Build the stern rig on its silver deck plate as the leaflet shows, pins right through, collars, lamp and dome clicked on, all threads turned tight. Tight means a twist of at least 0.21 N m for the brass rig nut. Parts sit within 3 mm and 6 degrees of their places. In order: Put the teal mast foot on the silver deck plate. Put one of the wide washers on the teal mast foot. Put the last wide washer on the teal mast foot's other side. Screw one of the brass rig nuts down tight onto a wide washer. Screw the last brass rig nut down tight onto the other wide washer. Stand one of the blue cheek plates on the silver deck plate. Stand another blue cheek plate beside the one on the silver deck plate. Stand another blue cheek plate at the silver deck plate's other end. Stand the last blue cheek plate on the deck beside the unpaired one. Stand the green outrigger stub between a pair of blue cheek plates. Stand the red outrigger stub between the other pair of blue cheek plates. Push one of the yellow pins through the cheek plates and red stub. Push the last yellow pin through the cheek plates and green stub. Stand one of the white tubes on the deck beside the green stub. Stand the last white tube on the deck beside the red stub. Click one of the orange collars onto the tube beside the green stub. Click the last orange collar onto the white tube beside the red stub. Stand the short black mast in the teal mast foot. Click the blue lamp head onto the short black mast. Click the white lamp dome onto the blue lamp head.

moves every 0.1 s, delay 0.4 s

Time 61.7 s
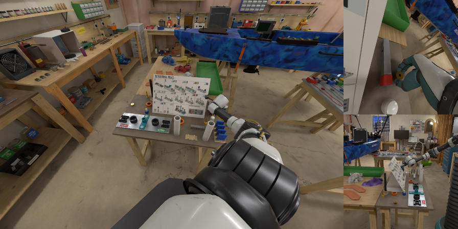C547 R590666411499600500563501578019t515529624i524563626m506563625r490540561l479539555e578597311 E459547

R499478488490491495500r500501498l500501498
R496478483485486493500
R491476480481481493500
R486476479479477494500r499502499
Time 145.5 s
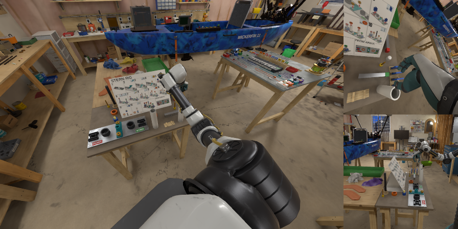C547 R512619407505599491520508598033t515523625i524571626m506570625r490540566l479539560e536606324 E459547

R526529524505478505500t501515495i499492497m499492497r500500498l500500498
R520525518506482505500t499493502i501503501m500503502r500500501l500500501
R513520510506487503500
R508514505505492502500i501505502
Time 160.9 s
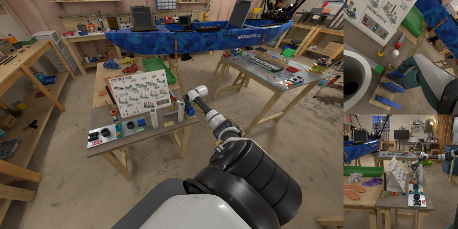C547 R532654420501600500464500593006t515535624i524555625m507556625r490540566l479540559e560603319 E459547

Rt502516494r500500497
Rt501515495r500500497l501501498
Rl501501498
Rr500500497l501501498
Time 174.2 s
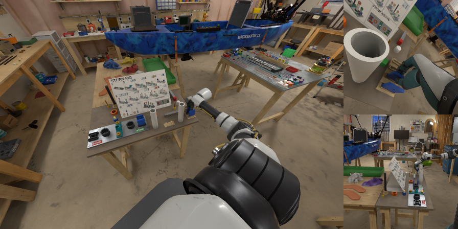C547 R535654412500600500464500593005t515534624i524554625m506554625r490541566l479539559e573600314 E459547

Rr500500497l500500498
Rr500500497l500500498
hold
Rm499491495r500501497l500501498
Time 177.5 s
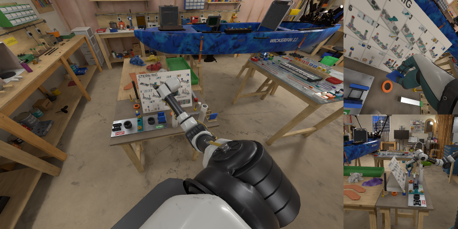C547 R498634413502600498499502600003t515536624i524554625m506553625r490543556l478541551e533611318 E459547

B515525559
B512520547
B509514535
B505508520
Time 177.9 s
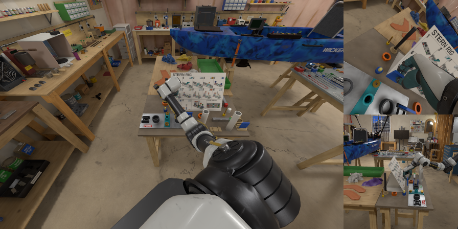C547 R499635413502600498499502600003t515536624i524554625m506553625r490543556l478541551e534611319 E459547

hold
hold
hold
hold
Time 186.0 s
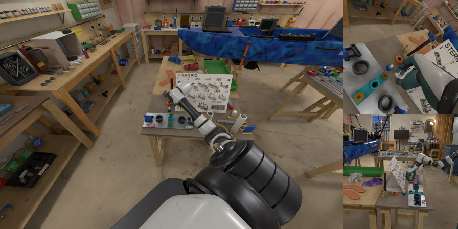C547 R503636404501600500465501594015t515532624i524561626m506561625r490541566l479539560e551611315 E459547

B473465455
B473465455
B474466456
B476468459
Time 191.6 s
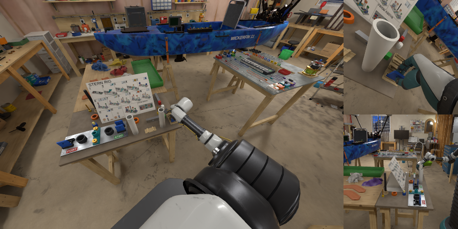C547 R504654390501600501464500593010t515534624i524558626m506560625r490541566l479539560e559618301 E459547

Rt501512496i498494497m500497497r500500498l500500498
Rt502519493i498491496m500495496r500500497
Rt502520493i498491496m500493496l501500497
Rt502518494r500500497
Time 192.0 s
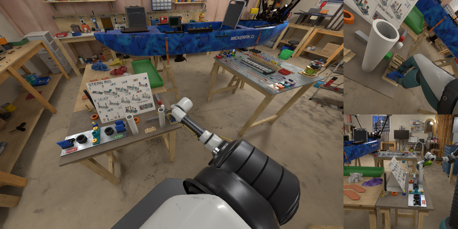C547 R504654390501600501464500593006t515534625i524554626m506555626r490541566l479539560e559618302 E459547

Rr500500497l501501497
Ri497490497
Rr500500497l500500498
Rl500500498
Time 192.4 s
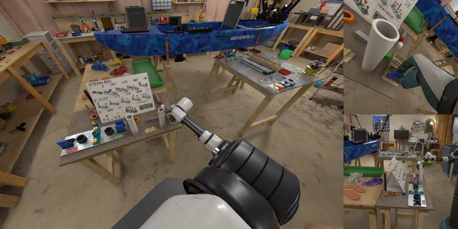C547 R504654390501600501464500593003t515536624i524554626m507555625r490541564l479539557e559618301 E459547

R499494499
R500486499i498490496r500501497l500501498
R499480500500502500500
R497478502500504500500
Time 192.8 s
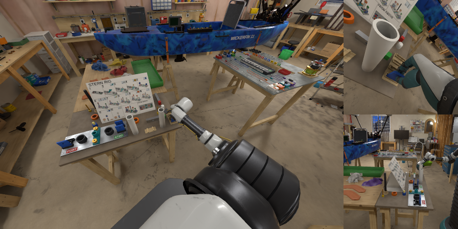C547 R504654390501600501464500593003t515536624i523554626m507555625r490541561l479540555e559618302 E459547

R492477506500509500500r500501498l500501499
R486477512501514500500
R480477516500520500500
R476475519500523500500
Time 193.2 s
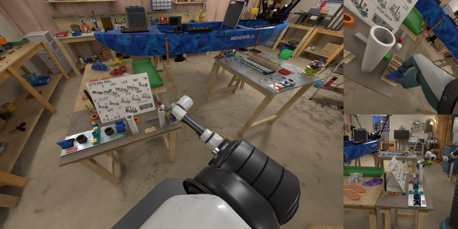C547 R505650390501600501465500594003t515536624i523553626m507555625r490541558l479541552e560617303 E459547

R476475518500523500500
R478478515500520499500
R484483510499515499500
R488486507500510500500
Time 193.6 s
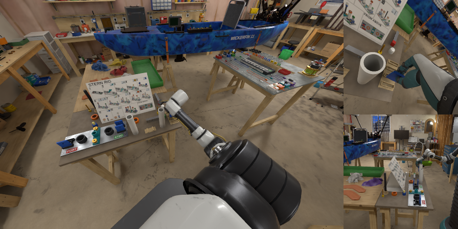C547 R500641394500600501483499598003t515536624i523553626m507555625r490542556l478542551e547619307 E459547

R494490504500506500500
R497494501
R499496499501501500500
hold
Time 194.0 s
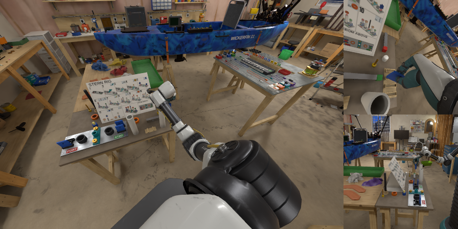C547 R492633401501600500511500599003t515536624i523553626m507555625r490542556l478542551e525617312 E459547

R500499498
hold
B504501506
B510504517
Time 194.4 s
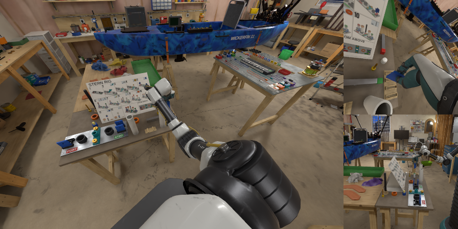C547 R490630402500600500516500599003t515536624i523553626m507555625r490542556l478542551e520616313 E459547

B517507531
B523510543
B529512553
B534515563
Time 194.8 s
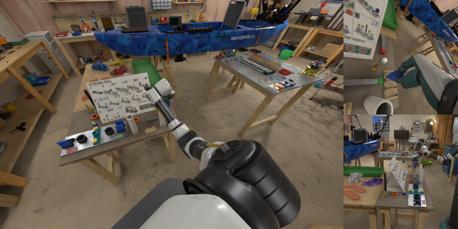C547 R490631402500600500516500599003t515536624i523553626m507555625r490542556l478542551e520616313 E459547

B537517570
B539518574
B541519578
B542519579
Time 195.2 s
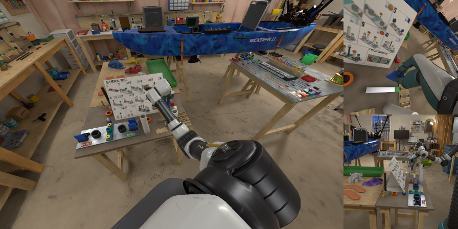C547 R489631402500600500516500599003t515536624i523553626m507555625r490542556l478542551e519616313 E459547

B541519578
B540518575
R501497498500500500500 B537517570
B532514561
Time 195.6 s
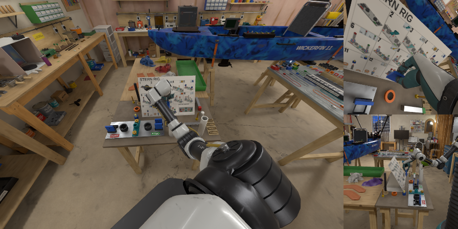C547 R489631402500600500516500599003t515536624i523553626m507555625r490542556l478542551e520616313 E459547

B528512552
B522509540
Ri499491496m498492496r499501500 B515506528
B508503516
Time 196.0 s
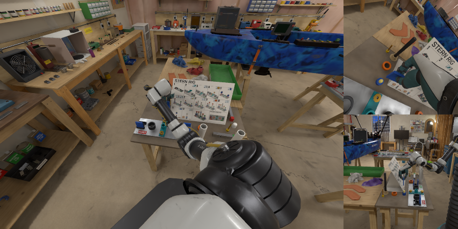C547 R490631401501600500516500599003t515536624i523553626m507555625r490542556l478542551e521616312 E459547

hold
R501498498i498492497m500493497
hold
hold
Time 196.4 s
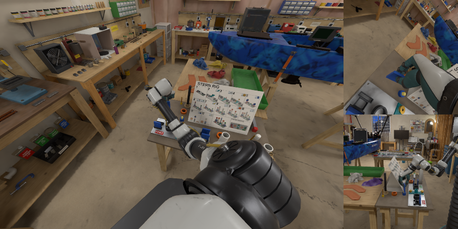C547 R491631401501600500516500599003t515536624i524553626m507555625r490542556l478542551e522616312 E459547

hold
R495504492500502501500
R492510482501504503500
R488517472501506505500
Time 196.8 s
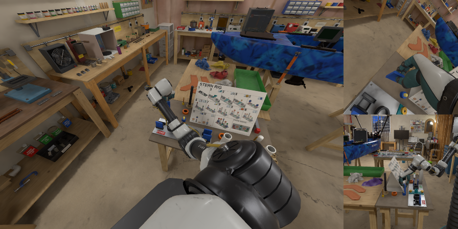C547 R490631402500600500516500599003t515536624i525554626m506555625r490543556l478542551e521616313 E459547

R486520466502508506500
R487521465501508506500
R489519469501507505500
R493516478501504504500
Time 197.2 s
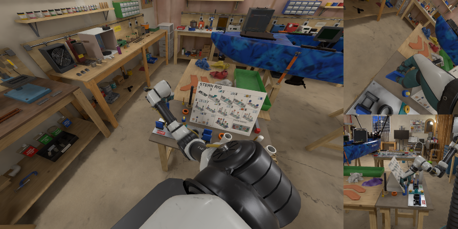C547 R489633399499600500519500598003t515537624i525554626m506555626r490543556l478542551e520618310 E459547

R496513486501503503500
R499506494
hold
R499499499t503517494m499492496
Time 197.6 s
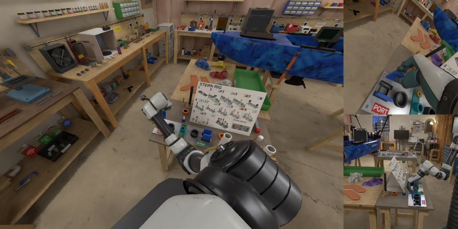C547 R483641387491600503529500596003t515537624i525554626m506555626r490543556l478542551e518625298 E459547

hold
hold
hold
R501499498500502500500
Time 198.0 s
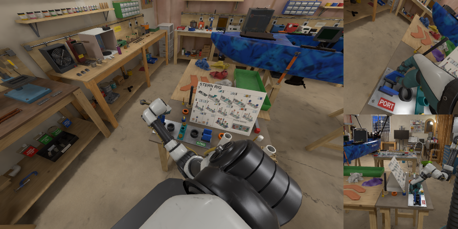C547 R482645384488599504532500595003t515537624i525554626m506555626r490543556l478542551e519627294 E459547

R501501498501505500500
R501502497501506500500
R500502498502505500500
R500503498501503500500
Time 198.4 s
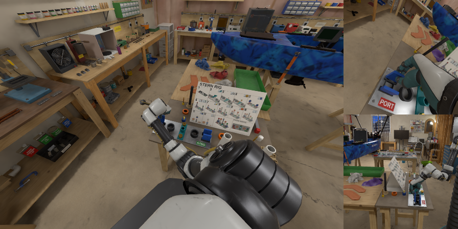C547 R482645383488599504531500595003t515536624i525554626m506555625r490543556l478542551e519627294 E459547

R500504498
R502503498500500499500
R503502498500500498500
R501502499499500496500
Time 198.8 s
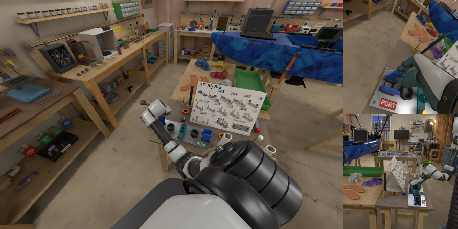C547 R482647383488599506538499593003t515536624i525554626m506555625r490543556l478542551e518627292 E459547

R496502500498500493500
R493504501497500492500
R493506501497500492500
R496506500
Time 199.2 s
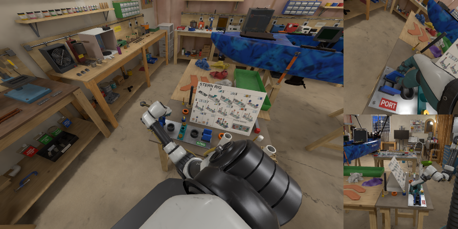C547 R483649383490599506539498592003t515536624i525554626m506555625r490543556l478542551e518628292 E459547

R498504499
hold
hold
hold
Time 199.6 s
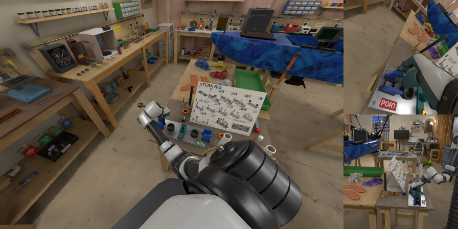C547 R482651383500600503539498592003t516536624i525554626m506555625r490543556l478542551e512626293 E459547

hold
Ri497491497
hold
hold
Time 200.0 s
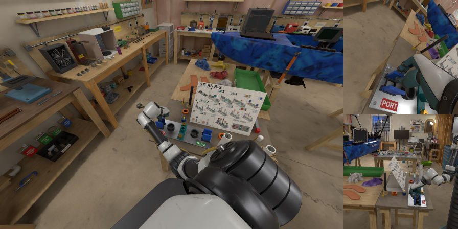C547 R481652384501600502538498592003t516536624i525554626m506555625r490543556l478542551e511626293 E459547

Rt501509497i499495498m500496498
Rt500501500i501500500m500499500
Rt500498500i500502500m500502500
Rt500496500i500505500m500504500
Rt500495499i500509499m500506499r500499502l500499501
Ri499508499m500505500r500499504l500499504
Rt500499500i499504500l500499503
Rr500499506l501499505
R500493499l501499504
